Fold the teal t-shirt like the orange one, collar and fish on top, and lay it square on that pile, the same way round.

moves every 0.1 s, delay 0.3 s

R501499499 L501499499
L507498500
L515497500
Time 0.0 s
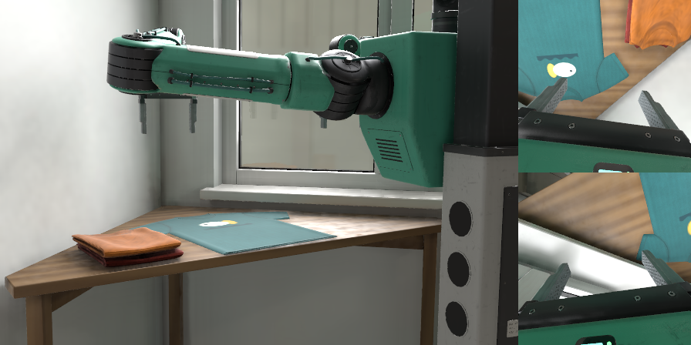C508 R556531697500600500406500465110e647486718 L442532647500600500406500466110e440494555

L523496501
L528496501
L532495502
L535495502
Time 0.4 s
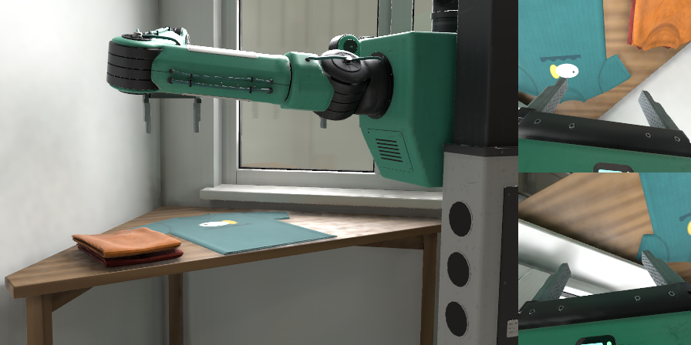C508 R556531697501600500406500465110e647486718 L447531648500600500406500466110e440494556

L537495502
L539495502
L540494502e500485514
L540494502e501482516
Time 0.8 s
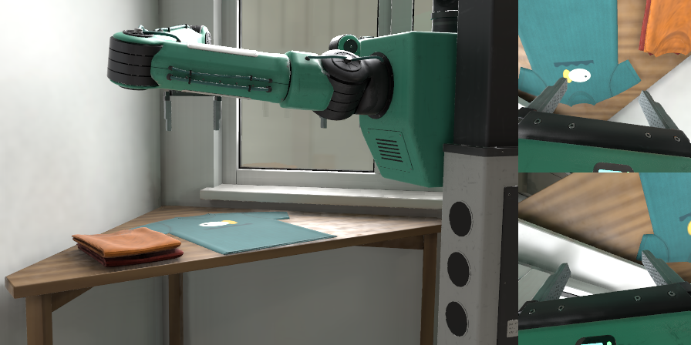C508 R556531697501600500406500465110e647486718 L461530649499600500406499466110e440491559

L539494502
L537495502
L535496502
L532496501
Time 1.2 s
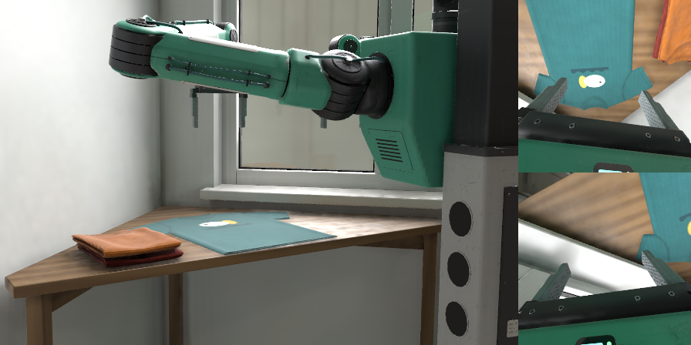C508 R556531697501600500406500465110e647486717 L477528650499600500406499466110e440485565

L529496501
L525496501
L518497501
hold
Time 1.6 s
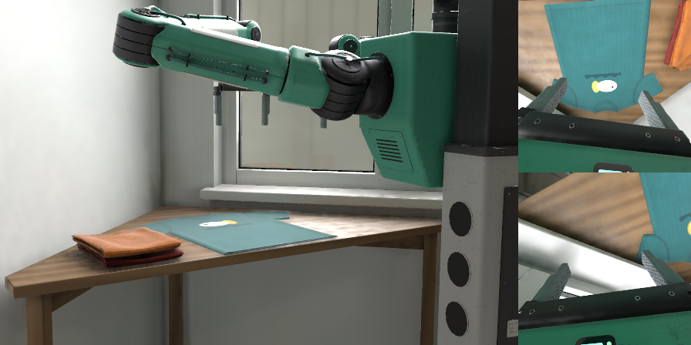C508 R556531697501600500406500465110e647486717 L490527651499600500406499466110e440479572

hold
L501499499
hold
hold
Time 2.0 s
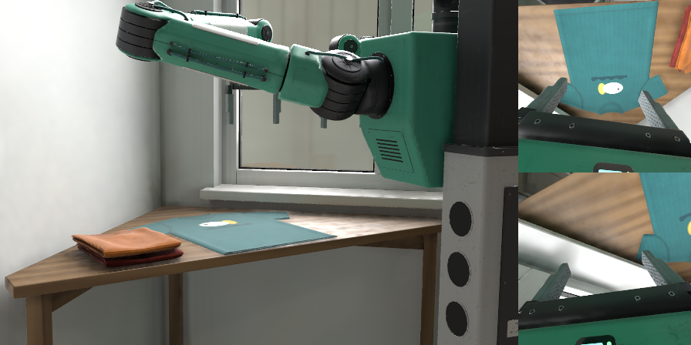C508 R556531697500600500406500465110e647486717 L494526651500600500406500466110e441478575

L503498499
hold
L502498499
hold
hold
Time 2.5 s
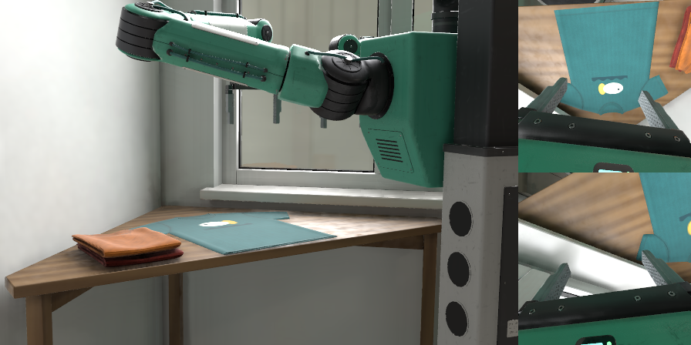C508 R556531697500600500406500465110e647486717 L495526651500600500406500466110e441477575

hold
B498507504
B493518512
R499499498 B488531520
B483542527
B479551533
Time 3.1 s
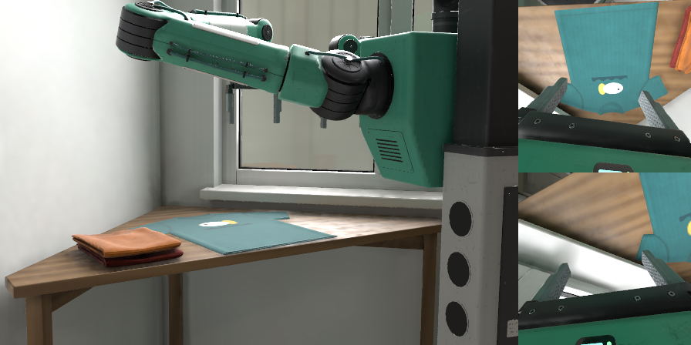C508 R555531696500600500407500464110e642486716 L494526650499600500406499465110e438477571

B477557537
B476559538
B477558538
B478553536
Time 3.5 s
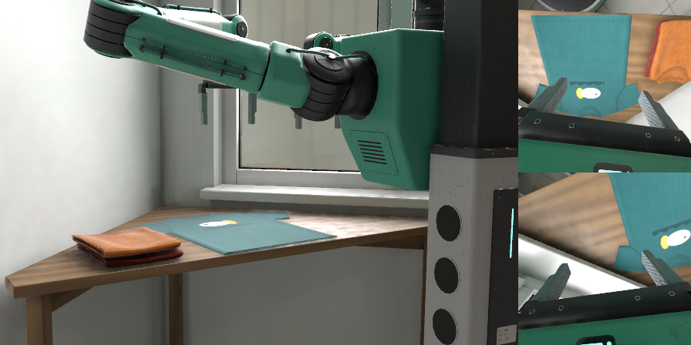C508 R530531678500600500410500457110e614486704 L473526626500600500409500458110e424477541

B481547531
B485537524
B490525517
B495512509
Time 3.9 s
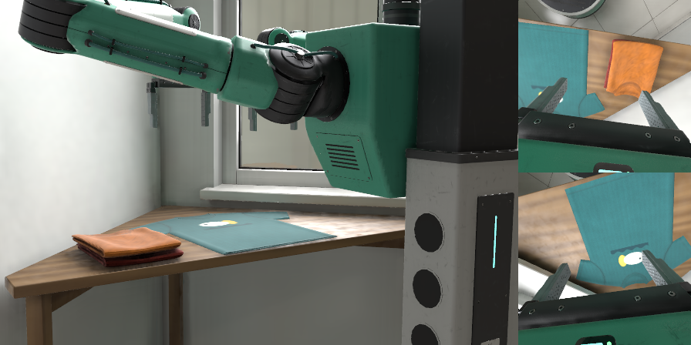C508 R501531652501600500415501447110e584486688 L450526594500600500414500448110e412477506

hold
hold
hold
hold
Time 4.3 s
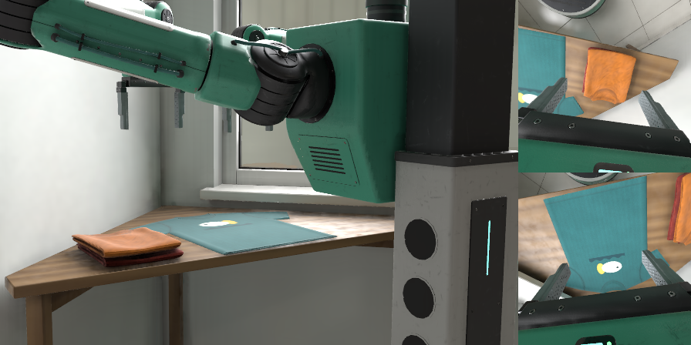C508 R491531641501600500417501444110e575487683 L443526582500600500417500445110e408477496

hold
hold
hold
R501503506500497500496 L501503508500503500496
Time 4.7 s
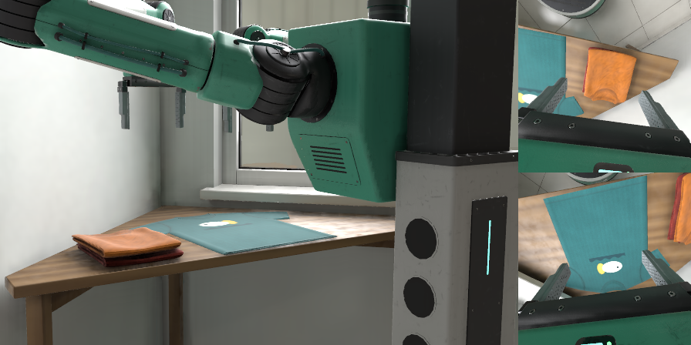C508 R492531641501600500417501444110e575486683 L443526582500600500417500445110e409477495

R500506511500494500491 L499507516500505500491
R500509516500493500500 L499510522500507500500
R500510519500492500496 L499510525500509500496
R500511520500491500500 L499511527500510500500
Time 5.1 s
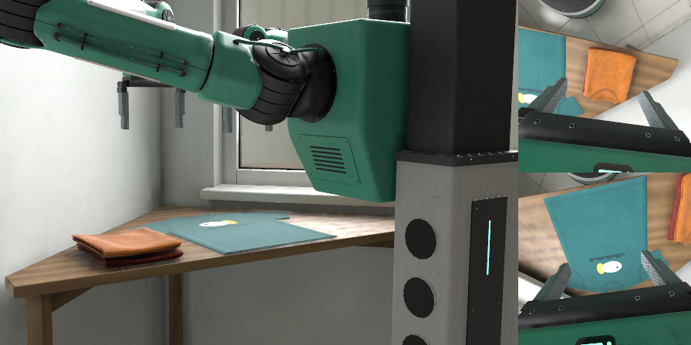C508 R492532643501600500419501441101e575488683 L443527584500600500415500447101e408477499

R500511521500490501496 L499513529501510501496
R500513523500489501500 L498514531501510501500e499494532
R500514525500489500496 L498515533500511500496
R499514526500488500500 L498515535500512500500
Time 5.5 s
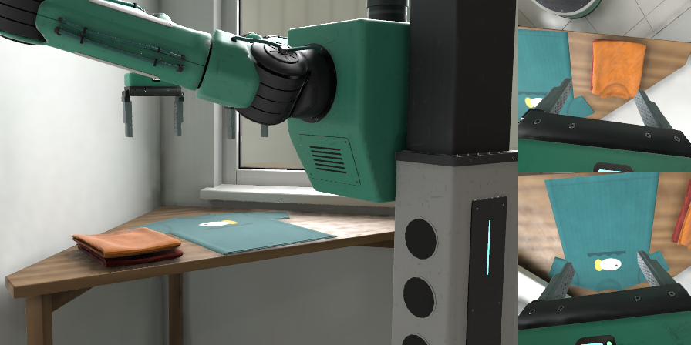C508 R491537651501600500427500432093e578492685 L442532595500600500409500458093e407475510

R499515527501488500495 L498516536501513500495
R499515528501487500500 L497517537501513500500
R499515528500487501496 L497517539501513500496e503503539
R499516528500487501500 L497517539501513501500e505503540
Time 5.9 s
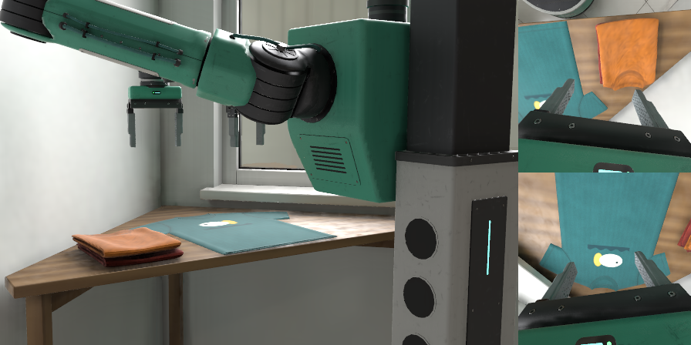C508 R490543661501600499439500420084e580496686 L440539609500600499403500474084e407474525

R499516529500487500496 L498517540501514501496e506506540
R499516530501487500500 L498518540500514500500e507510541
R499516529501487500495 L497518540500514500495e508512540
R499516529500486501500 L497518539501513500500e509513538
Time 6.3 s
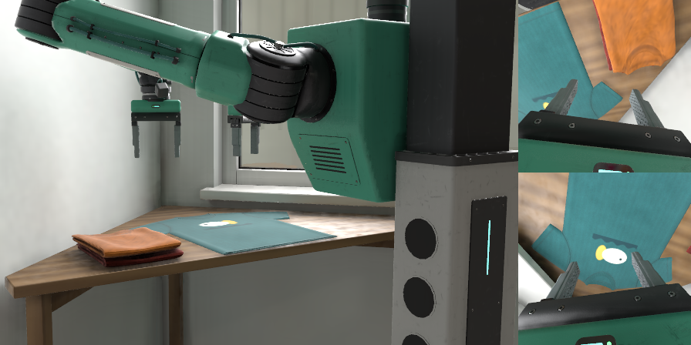C508 R489550674500600500456500410076e581500686 L439547626500600500400500493076e408475541

R499515528500486501496 L497517538501513500496e510514536
R499515527500487500500 L497517537501513501500e512515537
R499515526501488500496 L497516537501513501496e513515535
R499514526501488500500 L497516536501512500500e514516534
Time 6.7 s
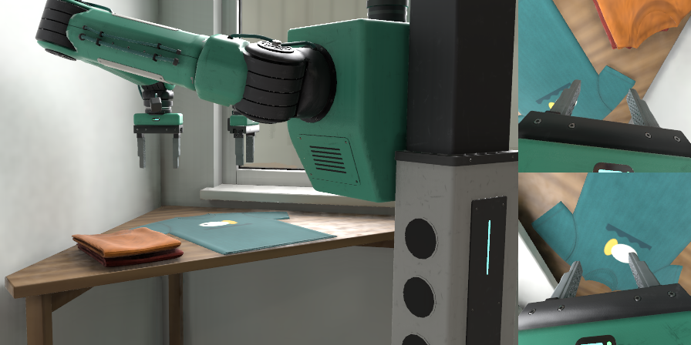C508 R488557686500600499475499403067e582504686 L437555643501600500401501513067e412480557

R499513525501488501496 L497515534501512500496
R498513523500489501500 L498514531501511501500
R499512521500490500495 L498513530501510501495
R499510520501491500500 L498512527500509500500
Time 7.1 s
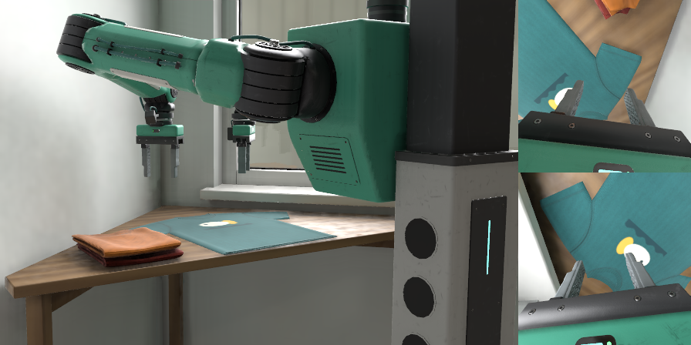C508 R487563698500600500493500400059e580507686 L436562659501600500405501532059e418487571

R499509518501492500496 L498511525500509500496
R499509516500492500500 L498509522501508501500
R500507513500493500500 L498508518501507501500
R501504508e493499498 L499504511
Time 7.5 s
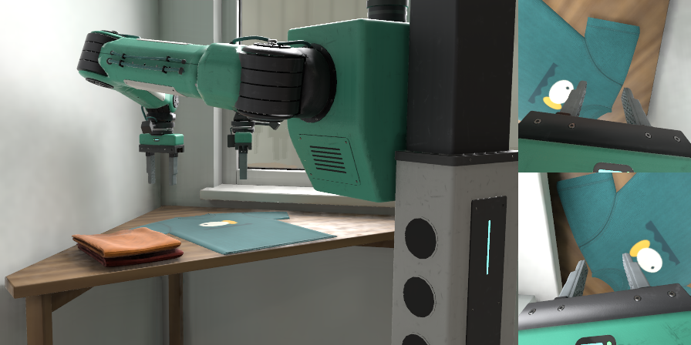C508 R486569707500600500507500400050e577509685 L435568671501600499411501545050e424493581

Re496498499 Le506502507
R500498499
hold
hold
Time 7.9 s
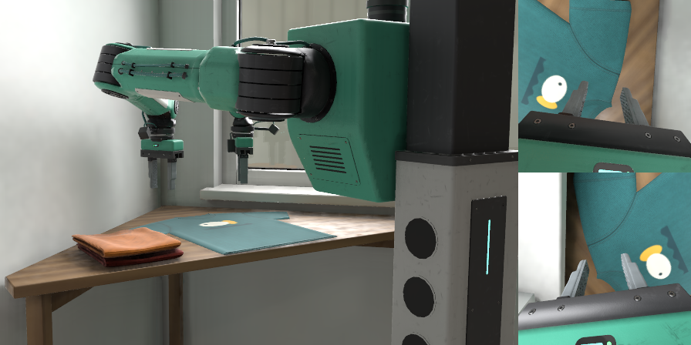C508 R485572712500600500515499401050e575509684 L434572678500600500415500552050e428496586

hold
L500499498
R501498498 L498499497
hold
hold
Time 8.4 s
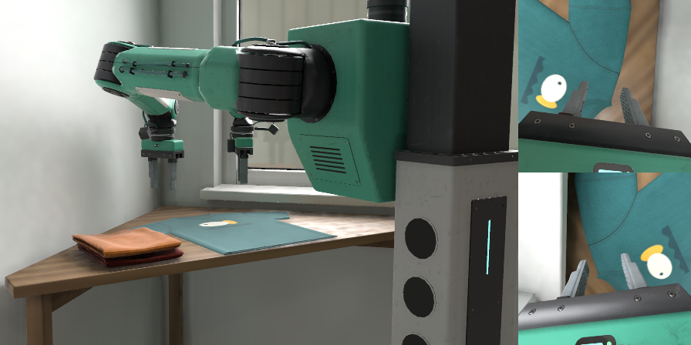C508 R485572712500600500514500401050e575509684 L434571678500600500415500552050e428495586

hold
R501504499 L500504499
R502509500 L500509499
R503513501 L499513498
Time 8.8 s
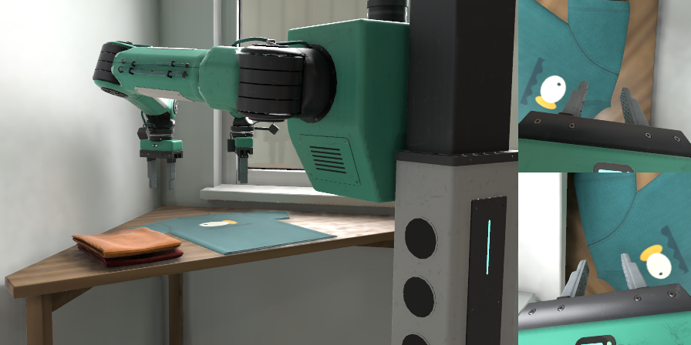C508 R485571712500600500514500401050e575509684 L433571677500600500415500552050e427495586

R503514501 L498515498
R503516501 L498517498
R503518501 L498518498
R504520502 L498519498
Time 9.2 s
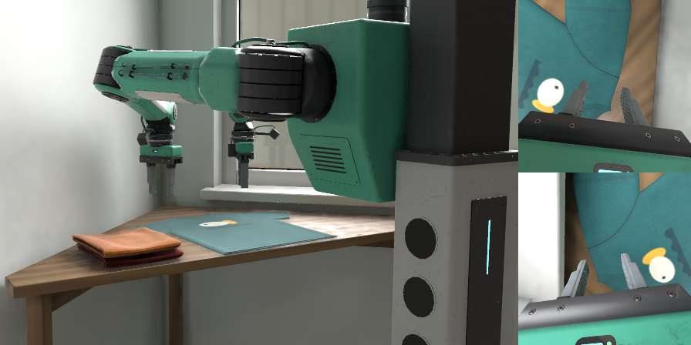C508 R486577712500600500514500401050e575512684 L433577677500600500415500552050e427499586

R504519502 L498519498e504511505
R504519501 L498519498
R503518501 L498517498
R503517501 L499517497
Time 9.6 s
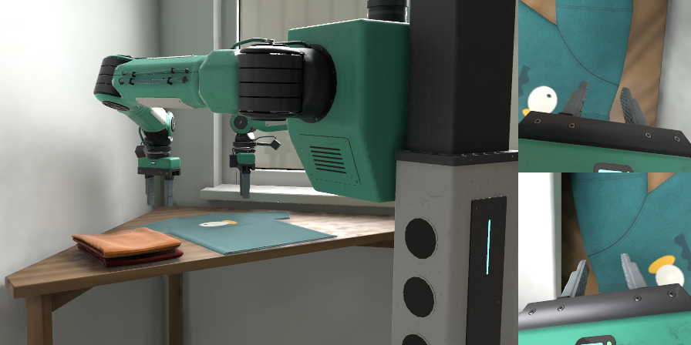C508 R487585713500600499514499401050e576517684 L432585677500600500415500552050e427503586

R503516501 L499516497
R503514501e496507497 L498514498
R503511501e497504497 L499511499
R502506500 L500506499
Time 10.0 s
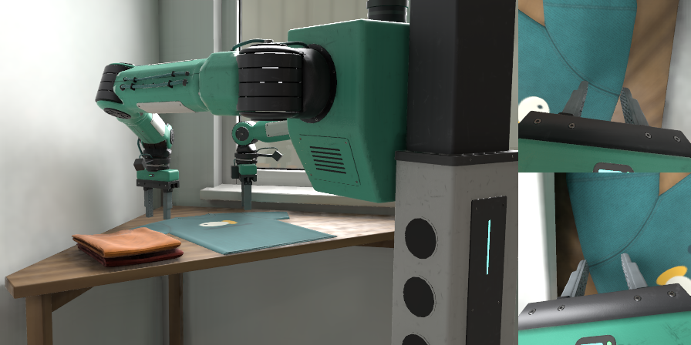C508 R488593714500600500514500401050e576521683 L431593676500600500415500552050e428507587

hold
hold
hold
R500501499 L501502499
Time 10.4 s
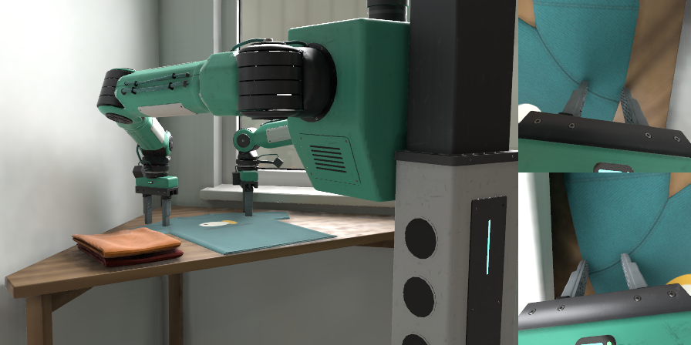C508 R489596714500600500514500401050e575522683 L430596676500600500415500552050e428509587

R500502499 L501503499
hold
R501503499 L501504499
R501503499500500500493 L501504499500500500493
hold
L500504499
hold
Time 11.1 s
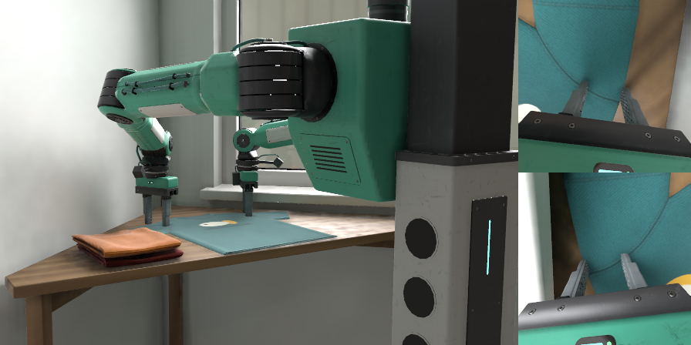C508 R489596714500600500514500401050e575522683 L430596676500600500415500552050e429510587

R500503500501500500494 L500504499500500501494
hold
R501503500500500500493 L500504499500500501493
hold
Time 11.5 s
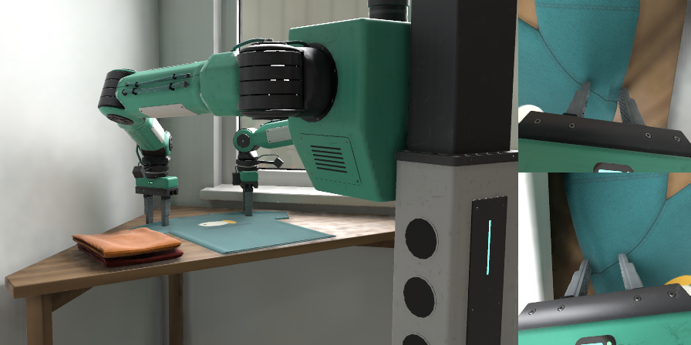C508 R489596714500600499515499401037e575522682 L430596676500600500415500552037e429510588

R501503500
R501503500501500500494 L499504499500500500494
hold
R501503500501500500493 L499504499500500501493
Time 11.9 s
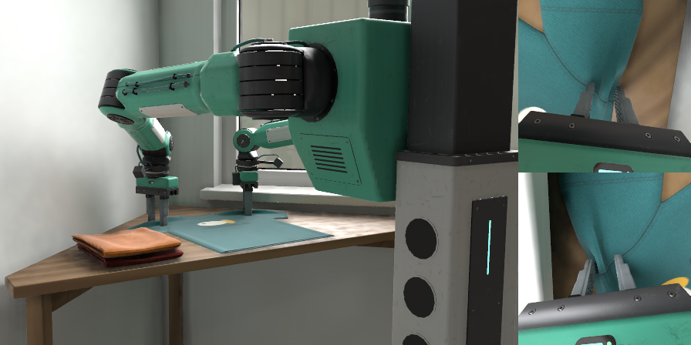C508 R489596714500600499515499401030e575522682 L431596676500600500415500552031e429510588

hold
R501503500500500499494 L499504499500500501493
hold
R501503500500500500496 L499504499500500500496
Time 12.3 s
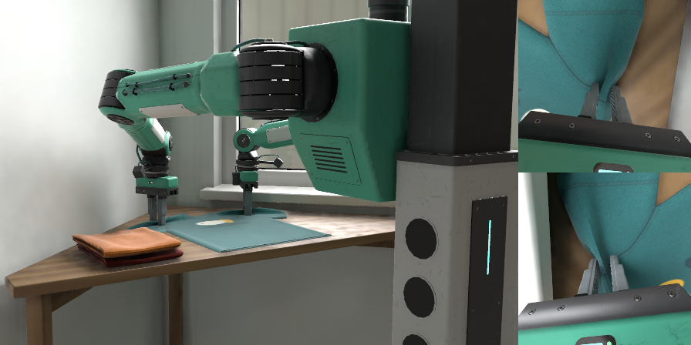C508 R489596714499600500515500401018e575522683 L431596676500600500415500552019e429510588

hold
R501503501501500500497
hold
hold
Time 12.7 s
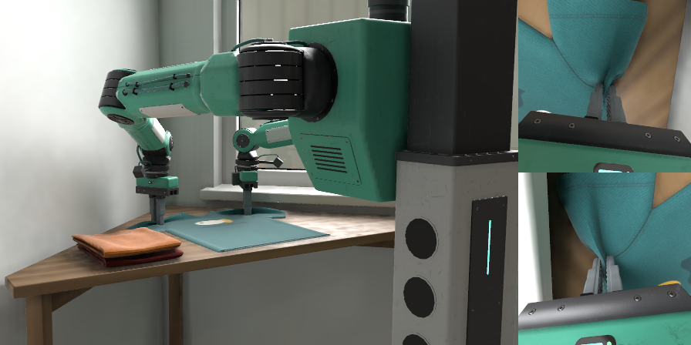C508 R489596714500600499515499401007e575522683 L431596676501600500415500552008e429510588

hold
hold
R502503500500500500490
hold
hold
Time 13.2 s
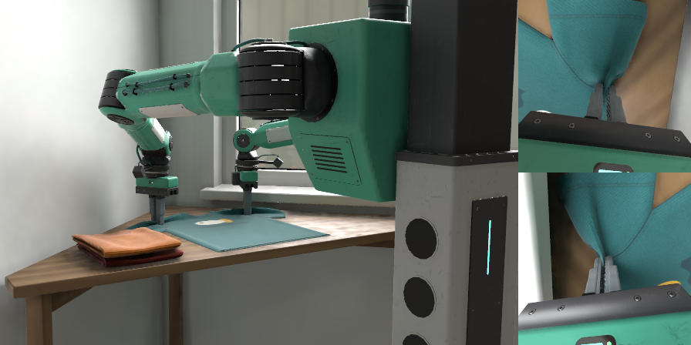C508 R488596714500600500515500401004e575522682 L431596676501600500415500552008e429510588

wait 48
R502494500501499500500 L500495498501501501500
R502485499502499500500 L501486497502502502500
R502477498503498501500 L502478497502502502495
R503474497502498501500 L502474497502502502500e496484496
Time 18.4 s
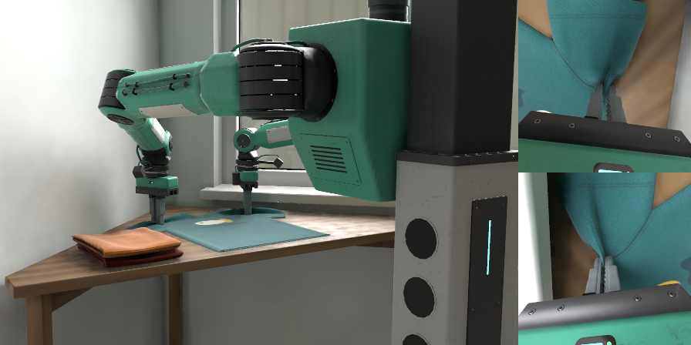C508 R489595714499600500516500401003e576522683 L430595676500600500415500553007e428509587

R503473498502497501500 L502474498502502502500e498483497
R502474499502497501500 L502474499502502501500
R501474499502498501500 L501473499502502501500
R501473499502498501500e503486502 L502473499502503502500
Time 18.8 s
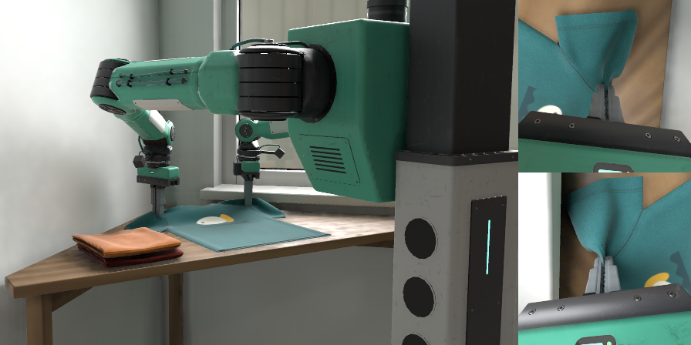C508 R489586713498600503519503402003e580517685 L431586675497600504417496555003e425502584

R501471500504497502500e504482503 L502470500503504503500
R502468501505495502500e505483503 L502469500503505503500
R502467500505495502500 L501467500504505504500e498482494
R502465500505495502500 L501466500504505504500e499480495
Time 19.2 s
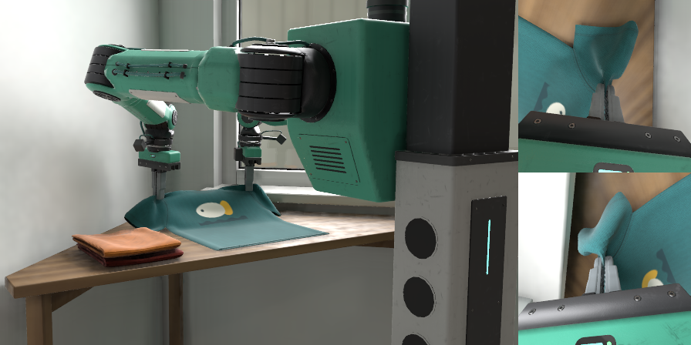C508 R490575714496600507522508403003e583510686 L432575676495600507419492559003e424495581

R502463500505495502500 L502463500504505504500e500479496
R502464500505495502500 L502464500503505504500
R502463501505495502500 L502462501504505504500
R502462502505495502500 L502462501504505504500
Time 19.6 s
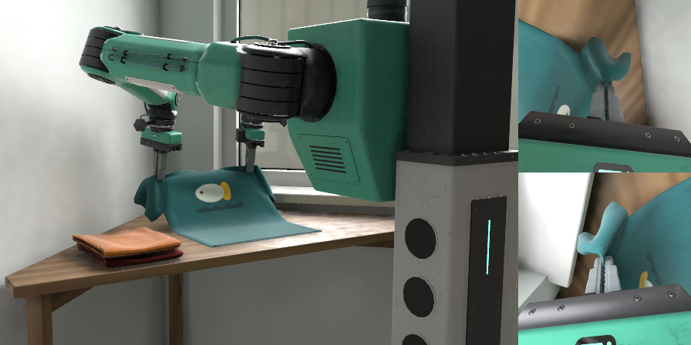C508 R490560714492599514529515405003e587503687 L432561676491599513425484564003e422487578

R502462501506495502500 L502462501504505504500
R502462500506494502500 L502463501504505504500e502483495
R502464501505495502500 L502464501504505504500e503482496
R503465501505495502500 L503465501504505504500e503484496
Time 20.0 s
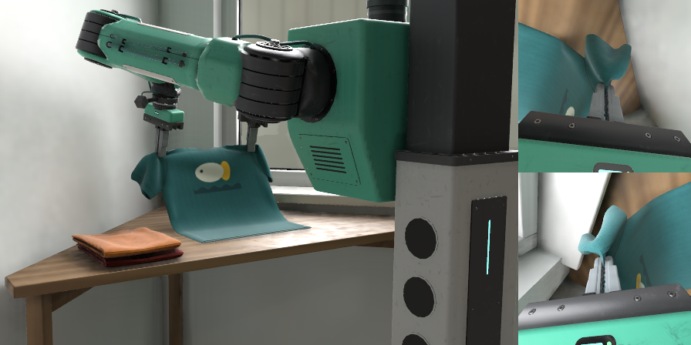C508 R491545715488597520535523409003e590496688 L433545677486597519430476568003e422479574

R502467501505495502500 L502467501504505504500e502488496
R502469501505495502500 L502469501504505504500e502489496
R502470501505496501500 L502471501503504503500e503490498
R503472500504496501500 L502472501502503503500e505489500
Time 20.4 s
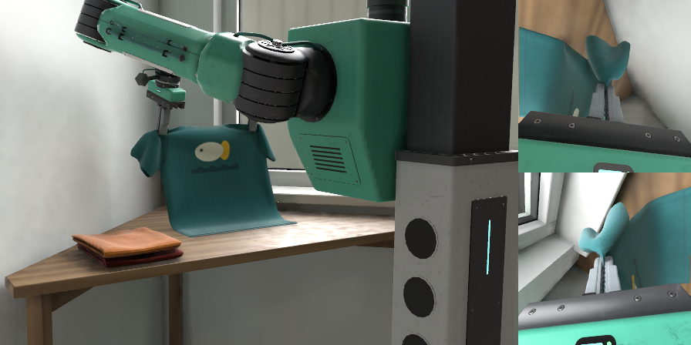C508 R492530715483595526541531414003e593489687 L434531678482595526437469571003e423472572

R503473501503497500500 L502473501502503503500
R503475501503497500500 L503474501502503503500
R502475501503498500500 L502476500501503502500
R502476501503498501500 L502476500501503502500
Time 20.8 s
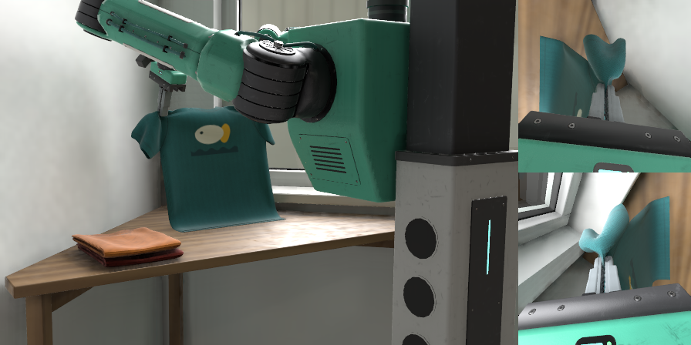C508 R492519716480593530545536418003e595484687 L434519678480593531442463573003e424466570

R502477501503497501500 L502477501501503502500
R503478501503497500500 L503478501502502503500
R503479501503497500500e499490497 L503479501502502503500e506491502
R502480501503497500500e499490497 L502481501502503503500e506491502
